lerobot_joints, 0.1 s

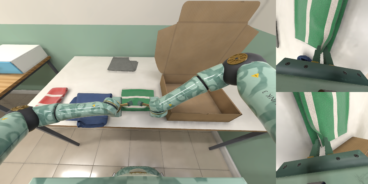R joints 101 14 -136 108 -163 70 14, 495 -94 31, 56 -1 -83, 83 1 56, 16. L joints 64 36 -90 111 49 -87 19, 493 116 29, 55 -6 -83, -84 1 -55, 11. Torso joints 313. Base. Head 0 49. Camera 154 0 566, 66 0 -75, 0 -100 0
{"right_j1.pos": 101.0, "right_j2.pos": 14.1, "right_j3.pos": -136.1, "right_j4.pos": 108.0, "right_j5.pos": -163.2, "right_j6.pos": 69.7, "right_j7.pos": 13.8, "right_grip.pos": 15, "left_j1.pos": 64.0, "left_j2.pos": 35.6, "left_j3.pos": -90.0, "left_j4.pos": 110.8, "left_j5.pos": 48.9, "left_j6.pos": -86.6, "left_j7.pos": 18.9, "left_grip.pos": 10, "t1.pos": 313.2, "forward.pos": 0.0, "left.pos": 0.0, "turn_left.pos": 0.0, "pan.pos": 0.0, "tilt.pos": 48.8}

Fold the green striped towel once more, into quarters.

{"right_j1.pos": 101.1, "right_j2.pos": 14.3, "right_j3.pos": -136.0, "right_j4.pos": 108.2, "right_j5.pos": -162.8, "right_j6.pos": 69.6, "right_j7.pos": 13.6, "right_grip.pos": 17, "left_j1.pos": 64.2, "left_j2.pos": 35.7, "left_j3.pos": -89.9, "left_j4.pos": 110.9, "left_j5.pos": 49.8, "left_j6.pos": -86.8, "left_j7.pos": 18.7, "left_grip.pos": 12, "t1.pos": 313.2, "forward.pos": 0.0, "left.pos": -0.1, "turn_left.pos": 0.0, "pan.pos": 0.0, "tilt.pos": 48.8}
